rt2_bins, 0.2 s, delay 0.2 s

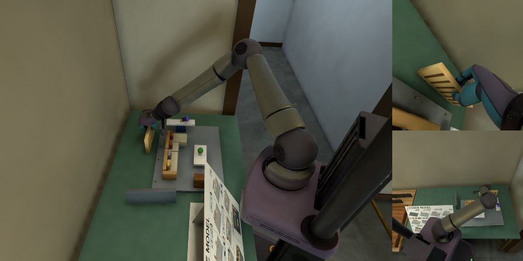R 671 -128 87, 18 -36 -91, 89 45 0, 10, tips 15 34 124, 22 59 125, 6 59 125, -10 43 56, -22 42 51. Base. Camera 112 560 889, 31 -67 -68, -89 -45 4

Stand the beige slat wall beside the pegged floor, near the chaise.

0 128 128 125 128 127 130 255 128 128 128 128 128 128 128 128 128 128 128 128 128 128 128 128 128 128
